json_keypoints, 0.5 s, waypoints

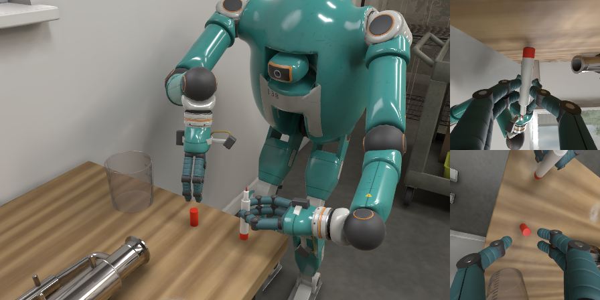R 615 -3 83, 22 9 -97, 89 39 24, 41, tips 0 -30 145, 12 28 147, -12 28 147. L 610 129 75, 1 -98 -21, 100 -1 9, 11, tips 0 15 145, 12 -13 146, -12 -15 146. Camera 1222 443 570, -76 -46 -46, -53 85 1
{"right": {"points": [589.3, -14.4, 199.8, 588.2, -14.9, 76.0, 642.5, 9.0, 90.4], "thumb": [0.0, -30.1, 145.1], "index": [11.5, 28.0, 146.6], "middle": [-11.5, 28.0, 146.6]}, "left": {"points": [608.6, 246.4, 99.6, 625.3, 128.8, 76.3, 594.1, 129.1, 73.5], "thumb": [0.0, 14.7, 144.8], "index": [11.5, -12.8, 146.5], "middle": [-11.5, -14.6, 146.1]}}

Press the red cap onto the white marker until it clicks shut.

{"right": {"points": [595.7, -18.2, 148.6, 593.9, -17.4, 24.9, 647.6, 6.0, 38.9], "thumb": [0.0, -28.3, 145.2], "index": [11.5, 27.8, 146.6], "middle": [-11.5, 27.8, 146.6]}, "left": {"points": [608.7, 246.4, 99.7, 619.7, 128.9, 75.9, 599.8, 129.1, 74.1], "thumb": [0.0, -6.6, 134.7], "index": [11.5, 6.8, 136.8], "middle": [-11.5, 2.1, 139.4]}}
